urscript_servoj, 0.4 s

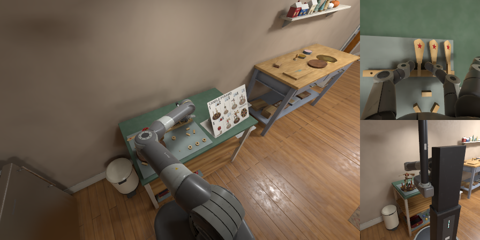R joints -27 101 -81 83 104 79 -6, 789 -158 72, 47 2 -88, 14 -99 6, 24, tips 0 -25 176, 30 125 157, 0 22 179, -30 125 157. Torso joints 845. Base. Camera 14 129 954, 64 -24 -73, -35 -94 0
servoj([-0.4764, 1.7592, -1.4112, 1.4402, 1.8108, 1.3708, -0.1030])
rq_move(215)
set_thumb([0.000, -0.025, 0.176])
set_index([0.030, 0.125, 0.157])
set_middle([0.000, 0.022, 0.179])
set_ring([-0.030, 0.125, 0.157])
set_torso([0.845])
set_base([0.000, 0.000, 0.0000])

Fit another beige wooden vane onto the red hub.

servoj([-0.4757, 1.7819, -1.4119, 1.4310, 1.8338, 1.3639, -0.0962])
rq_move(230)
set_thumb([0.000, -0.021, 0.176])
set_middle([0.000, 0.016, 0.178])
